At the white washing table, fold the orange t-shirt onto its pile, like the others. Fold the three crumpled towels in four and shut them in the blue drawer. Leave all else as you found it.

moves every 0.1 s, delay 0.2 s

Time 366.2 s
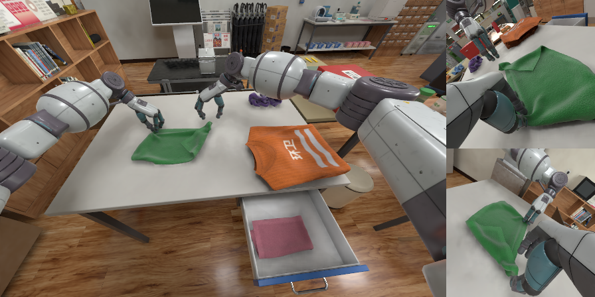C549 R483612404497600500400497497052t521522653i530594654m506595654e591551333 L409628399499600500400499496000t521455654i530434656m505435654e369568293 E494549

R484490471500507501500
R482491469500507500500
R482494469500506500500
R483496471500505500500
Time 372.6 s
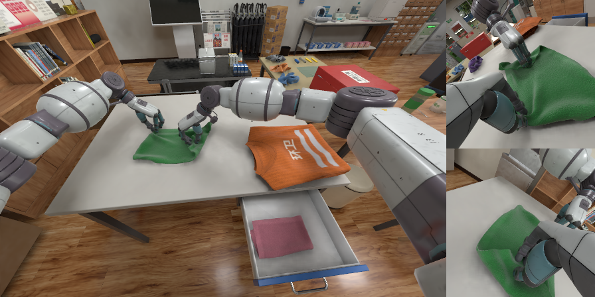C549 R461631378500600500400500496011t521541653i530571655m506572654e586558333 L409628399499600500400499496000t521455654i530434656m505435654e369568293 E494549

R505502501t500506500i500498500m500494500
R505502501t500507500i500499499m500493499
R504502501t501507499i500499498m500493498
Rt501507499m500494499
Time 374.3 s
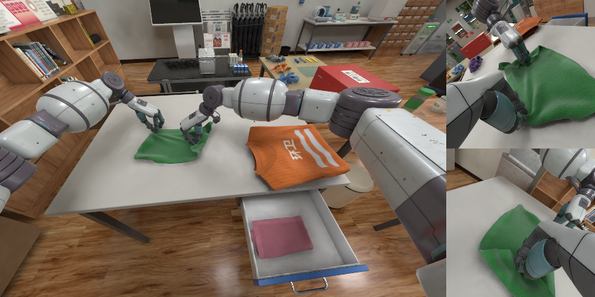C549 R463631378500600500400500496000t521555652i530566654m506559653e588558333 L409628399499600500400499496000t521455654i530434656m505435654e369568293 E494549

R502492500
R502489499
R503486499
R504486498
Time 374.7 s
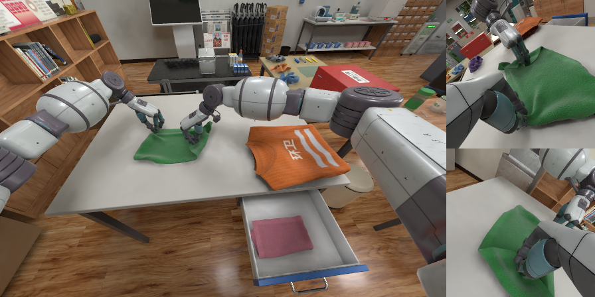C549 R464630378500600499400500496000t521555652i530566654m505558653e588557333 L409628399499600500400499496000t521455654i530434656m505435654e369568293 E494549

R505486499
R506487498
R505487498e506491499
R504489498500499500500e504491500
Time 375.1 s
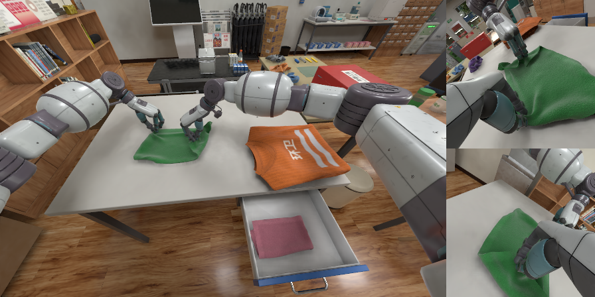C549 R465624377500600500400500496000t521555652i530566654m506558653e591554332 L409628399499600500400499496000t521455654i530434656m505435654e369568293 E494549

R503492499
R502496498
hold
hold
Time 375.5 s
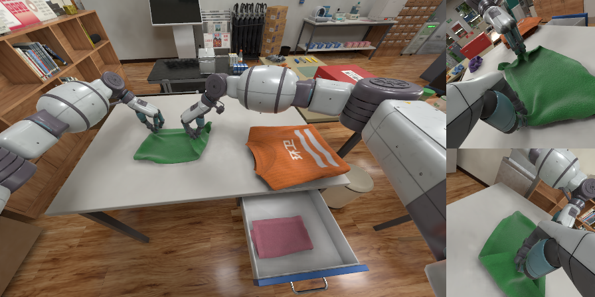C549 R467620377500600500400500495000t521555652i530566654m506558653e593552332 L409628399499600500400499496000t521455654i530434656m505435654e369568294 E494549

hold
hold
hold
hold
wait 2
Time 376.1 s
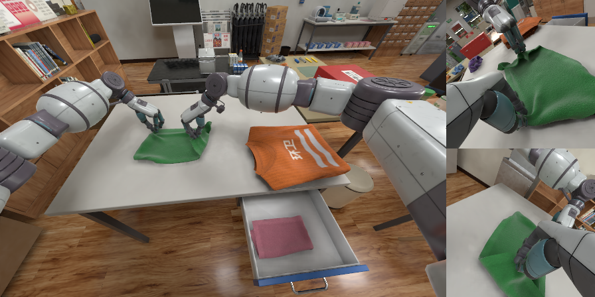C549 R467619376500600500400500495000t521555652i530566654m506558653e593551332 L409628399499600500400499496000t521455654i530434656m505435654e369568293 E494549

hold
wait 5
R503499499
R506497498
R511495497
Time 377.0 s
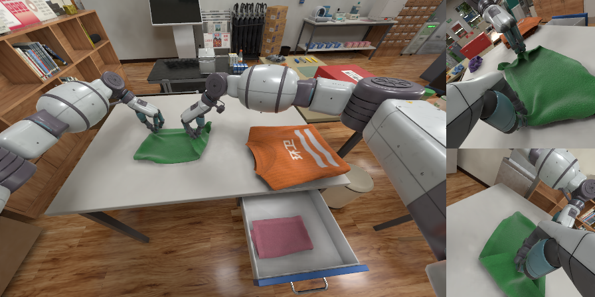C549 R467619376500600500400500495000t521555652i530566654m506558653e593551332 L409628399499600500400499496000t521455654i530434656m505435654e369568293 E494549

R513494497
R516495496
R518496495
R520498494
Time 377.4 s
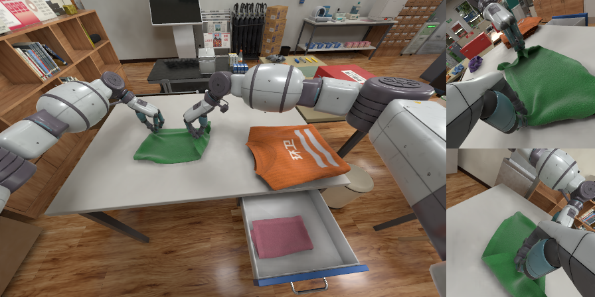C549 R471617375500600500400500495000t521555652i530566654m506558653e597551331 L409628399499600500400499496000t521455654i530434656m505435654e369568293 E494549

R520499494e518498492
R519501495e517498492
R519503495e518499491
R519505495e517501491
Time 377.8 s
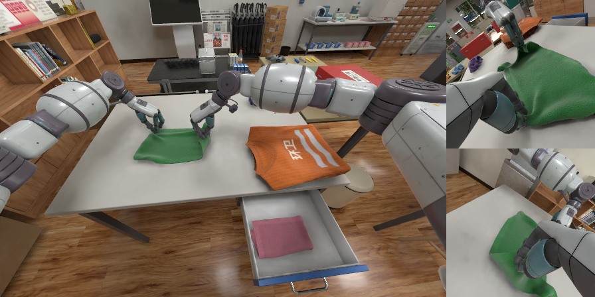C549 R479616373500600500400500495000t521555652i530566654m506558653e604550328 L409628399499600500400499496000t521455654i530434656m505435654e369568293 E494549

R519507495e518502490
R517507496e515503491
R515507496e513503492
R511506498e510502494
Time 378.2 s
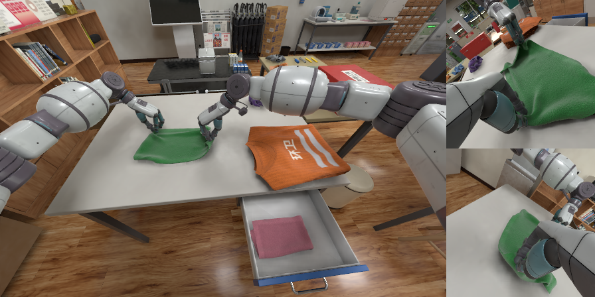C549 R486618371500600500400500495000t521555652i530566654m506558653e611550324 L409628399499600500400499496000t521455654i530434656m505435654e369568293 E494549

R508505498e507501496
hold
hold
R500500500
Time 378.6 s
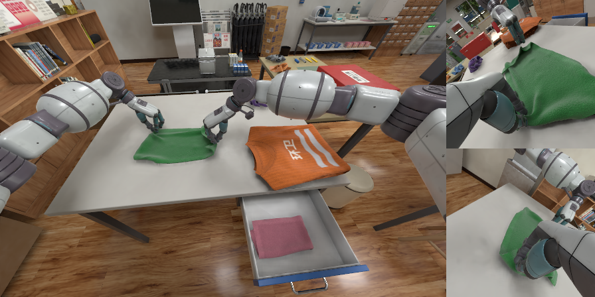C549 R491620370500600500400500495000t521555652i530566654m506557653e615551322 L409628399499600500400499496000t521455654i530434656m505435654e369568293 E494549

Rt502509497i499492497m501501500
Rm501503500
hold
Rt502511496i499490496m500500499
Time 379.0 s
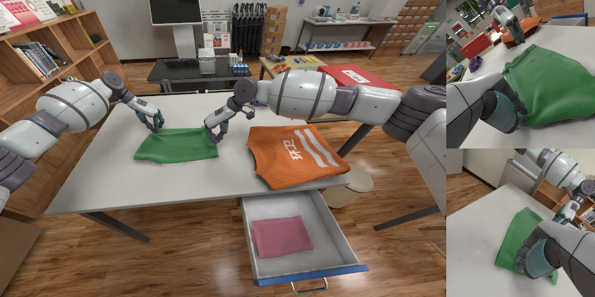C549 R492620370500600500400500495000t521555652i530566654m506558653e615551322 L409628399499600500400499496000t521455654i530434656m505435654e369568293 E494549

Rt501509496i500491497m499500499
Rt500504498i500494498m499502500
Rt500499499i500497499m499504501
Rt500498500i500498500
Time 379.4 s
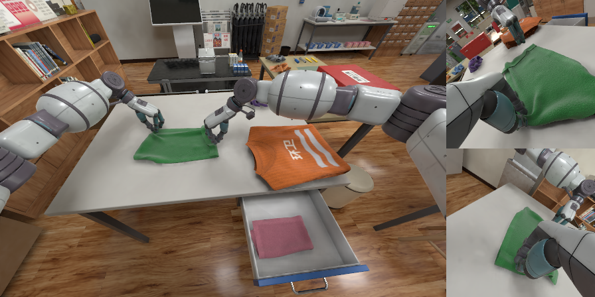C549 R492620370500600500400500495000t521556652i531567655m506560653e615551322 L409628399499600500400499496000t521455654i530434656m505435654e369568293 E494549

Rt500498500m499503502
R499500500500502501500t500494501i500505501m499507502
R497499501500504501500t499475503i501519503m498524504
R495498502500507500500t500460502i503541502m500542502
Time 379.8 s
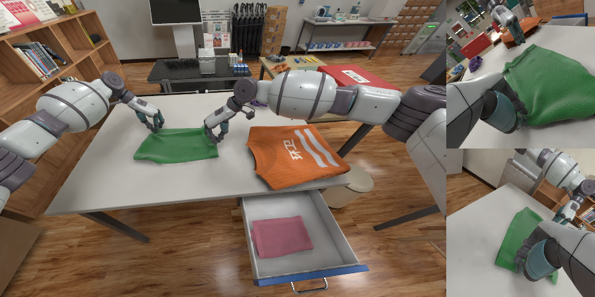C549 R492620370500600500400500495000t520552652i531566655m505564654e615551322 L409628399499600500400499496000t521455654i530434656m505435654e369568293 E494549

R492497503500510500500t500457500i499541499m501534500
R490497504500512500500m502519498
R488497505500514500500m501512497
R488496505501516500500t501496499i499503499e495489504
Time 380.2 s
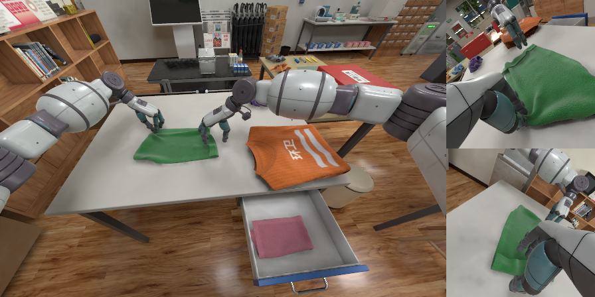C549 R489619371500600499400500507073t520511654i532607657m504603657e615550322 L409628399499600500400499496000t521455654i530434656m505435654e369568293 E494549

R488496505501516500500i500500499m501506499e495489504
R488496504501516500500e495490504
R488498504500516501500t500501500i500499499e492494505
R488498504500516501500
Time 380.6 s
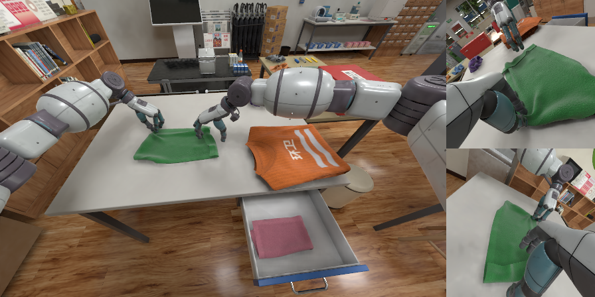C549 R484618373500600500404500528088t521504653i530612655m505612654e613547323 L409628399499600500400499496000t521455654i530434656m505435654e369568293 E494549

R488499504501516500500
R489499504501516500500
R488499504501516500500
R489500504500516500500
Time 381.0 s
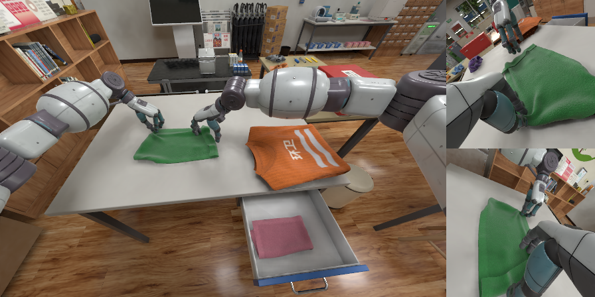C549 R479618374500600500413500549087t521505653i530611654m506612654e610545325 L409628399499600500400499496000t521455654i530434656m505435654e369568293 E494549

R488500503500516500500e488502506
R488500503500516500500e485502507
R487500503501516500500e484503507
R486502503501516500500e483507507
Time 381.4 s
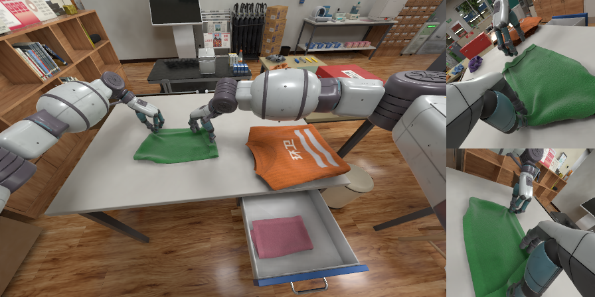C549 R475617376500600499426500567087t521505653i530611654m506612654e605546327 L409628399499600500400499496000t521455654i530434656m505435654e369568293 E494549

R486502503501516500500e480506508
R486504503500516500500e479506508
R486503504500516500500e478505508
R487504503500516500500
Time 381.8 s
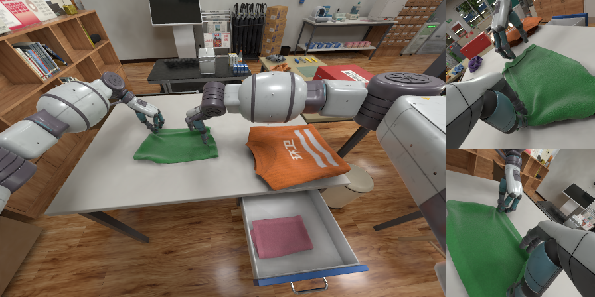C549 R469618377499600500443499582087t521505653i530611654m506612654e598548330 L409628399499600500400499496000t521455654i530434656m505435654e369568293 E494549

R488505502500516499500
R489505502501516499500
R490505502501516500500
R492507502500516500500e479506505
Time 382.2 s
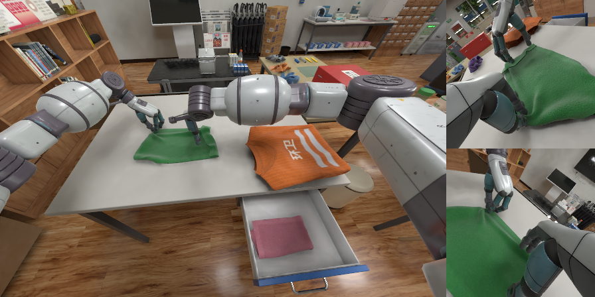C549 R464620378499600499464500593087t521505653i530611654m506612654e589551333 L409628399499600500400499496000t521455654i530434656m505435654e369568293 E494549

R495508502500516500500e480505504
R496509501500513499500
R498511500501508499500
R500512499
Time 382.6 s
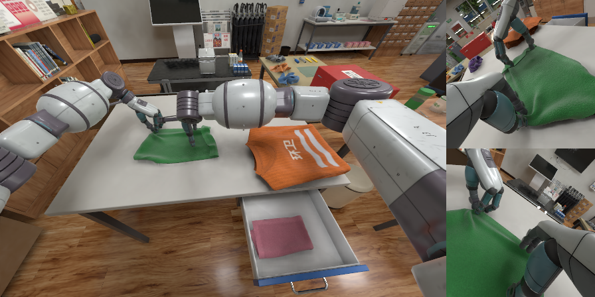C549 R462623379499600500485500599087t521505653i530611654m506612654e581554335 L409628399499600500400499496000t521455654i530434656m505435654e369568293 E494549

R501511500500501500500
R500507500
hold
hold
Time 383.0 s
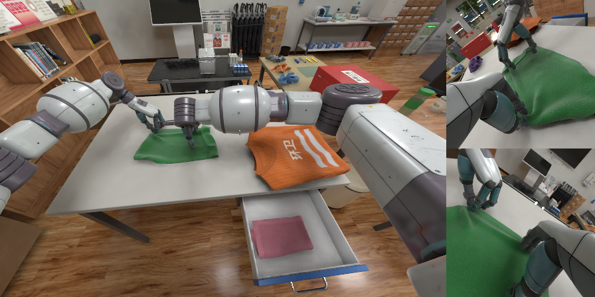C549 R461627379500600500490500600087t521505653i530611654m506612654e578557335 L409628399499600500400499496000t521455654i530434656m505435654e369568293 E494549

hold
R500500500
hold
R500502500
hold
R500503500
R500503500
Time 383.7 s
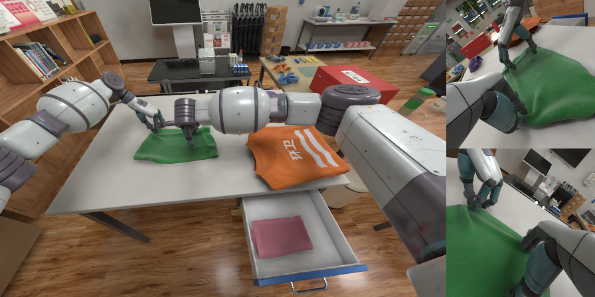C549 R461628379500600500490500600087t521505653i530611654m506612654e578557335 L409628399499600500400499496000t521455654i530434656m505435654e369568293 E494549

R500504500
R500504500
R500503500
R500503500
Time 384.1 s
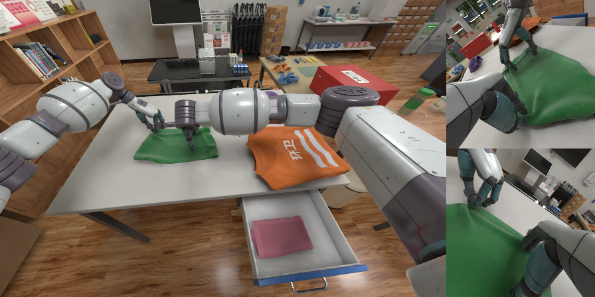C549 R461629379500600500490500600087t521505653i530611654m506612654e578558335 L409628399499600500400499496000t521455654i530434656m505435654e369568293 E494549

R500503500
R500504500
R500504500
R500504500e499499501
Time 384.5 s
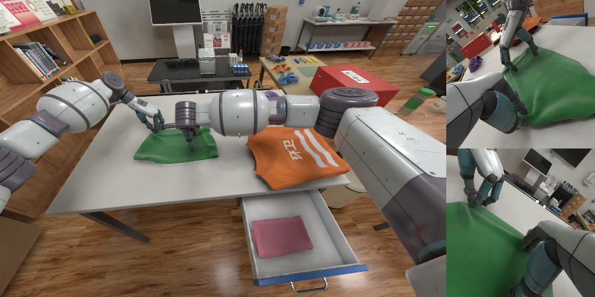C549 R461631379500600500490500600087t521505653i530611654m506612654e578559335 L409628399499600500400499496000t521455654i530434656m505435654e369568293 E494549

R500504500
R500503500
R500503500
R500500500
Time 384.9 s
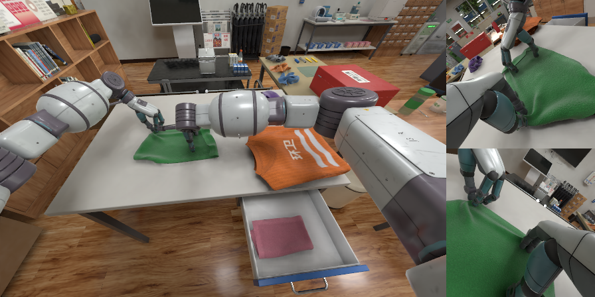C549 R461632379500600500490500600087t521505653i530611654m506612654e578559335 L409628399499600500400499496000t521455654i530434656m505435654e369568293 E494549

hold
hold
hold
hold
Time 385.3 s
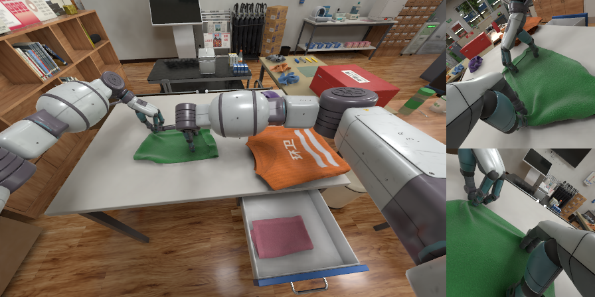C549 R461632379500600500490500600087t521505653i530611654m506612654e578559335 L409628399499600500400499496000t521455654i530434656m505435654e369568293 E494549

hold
R502500500
R504500501
R507500502m500499500
R509499503
R512499503
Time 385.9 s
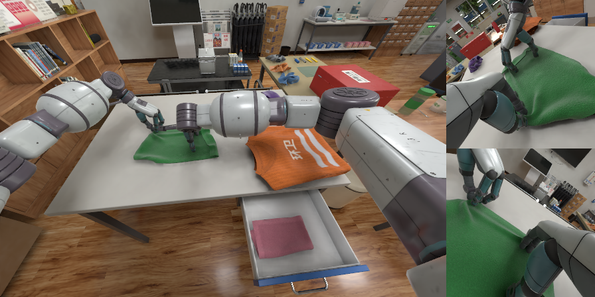C549 R462632379500600500490500600087t521505653i530611654m506612654e578559335 L409628399499600500400499496000t521455654i530434656m505435654e369568293 E494549

R514500503m499500500
R514500502
R514500502
R515500502e513496497
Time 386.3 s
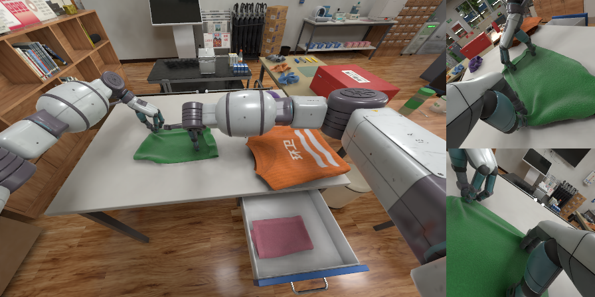C549 R467631380500600500490500600087t521505653i530611654m506611654e582559334 L409628399499600500400499496000t521455654i530434656m505435654e369568293 E494549

R515500501m501500500e513495497
R515500501
R514500501
R514500502
